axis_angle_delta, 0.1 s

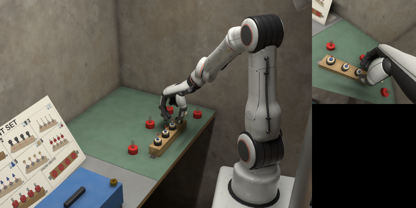R 424 -352 95, 3 3 -100, 94 -35 2, 34, tips 21 39 177, 34 94 178, 9 94 178, -14 58 92, -30 56 85. Base. Camera 115 1012 959, 24 -84 -49, -96 -27 -1

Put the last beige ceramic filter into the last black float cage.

position: -0.1 -1.1 2.3; rotation: 0.30 0.15 -0.94 0.8; gripper: 3.4; thumb: 0.0 0.0 0.0; index: 0.0 0.0 0.0; middle: 0.0 0.1 0.0; ring: 0.0 0.0 0.1; little: 0.1 0.0 0.0
base: 0.0 0.0 0.0
